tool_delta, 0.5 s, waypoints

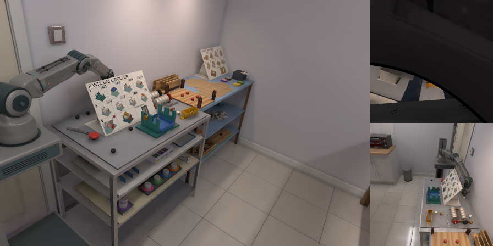R -430 779 1542, -1 100 -1, 13 1 99, 33. Base. Camera 804, 6 48 88, 99 -12 0

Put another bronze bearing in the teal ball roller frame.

R500500485500500500467 B500500500
